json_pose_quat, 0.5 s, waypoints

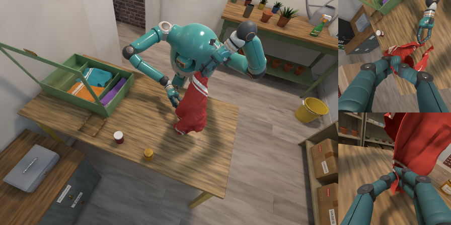R 462 159 109, 46 87 -19, 85 -36 39, 0, tips 0 -5 146, 12 4 147, -12 4 147. L 511 235 490, 33 -38 -86, -84 29 -45, 0, tips 0 3 143, 12 4 143, -12 -4 147. Base. Camera 1137 373 1021, -53 -23 -81, -52 85 9
{"right": {"position": [0.462, 0.159, 0.109], "rotation": [0.210, -0.564, -0.526, -0.600], "gripper": 0.000, "thumb": [0.000, -0.005, 0.146], "index": [0.012, 0.004, 0.147], "middle": [-0.012, 0.004, 0.147]}, "left": {"position": [0.511, 0.235, 0.490], "rotation": [0.031, -0.536, 0.802, -0.260], "gripper": 0.000, "thumb": [0.000, 0.003, 0.143], "index": [0.012, 0.004, 0.143], "middle": [-0.012, -0.004, 0.147]}, "base": [0.000, 0.000, 0.000]}

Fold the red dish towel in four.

{"right": {"position": [0.475, 0.110, 0.131], "rotation": [0.284, -0.578, -0.566, -0.515], "thumb": [0.000, 0.018, 0.133], "index": [0.012, -0.014, 0.138], "middle": [-0.012, -0.015, 0.138]}, "left": {"position": [0.510, 0.236, 0.488], "rotation": [0.044, -0.570, 0.779, -0.258], "thumb": [0.000, -0.013, 0.134], "index": [0.012, 0.011, 0.138], "middle": [-0.012, 0.014, 0.138]}}
